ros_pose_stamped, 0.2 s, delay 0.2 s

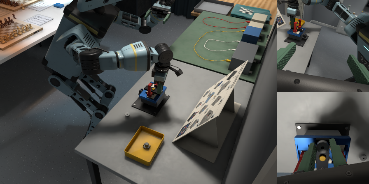R 556 -394 108, 0 0 -100, -10 -100 0, 29. L 462 67 261, -27 -94 -21, -96 27 4, 110. Base. Camera 610 -1293 870, -13 74 -66, 98 18 0
right_pose: {position: {x: 0.5564, y: -0.3940, z: 0.1080}, orientation: {x: -0.999, y: 0.050, z: 0.001, w: 0.002}}
right_gripper: {position: 0.0292}
left_pose: {position: {x: 0.4623, y: 0.0669, z: 0.2611}, orientation: {x: 0.481, y: -0.612, z: 0.368, w: 0.508}}
left_gripper: {position: 0.1100}
base: {forward: 0.0000, left: 0.0000, turn_left: 0.000}

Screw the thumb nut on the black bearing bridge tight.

right_pose: {position: {x: 0.5562, y: -0.3934, z: 0.1084}, orientation: {x: -0.999, y: 0.048, z: 0.001, w: 0.002}}
right_gripper: {position: 0.0145}
left_pose: {position: {x: 0.4622, y: 0.0671, z: 0.2611}, orientation: {x: 0.481, y: -0.612, z: 0.368, w: 0.508}}
base: {forward: -0.0002, left: 0.0001, turn_left: 0.000}
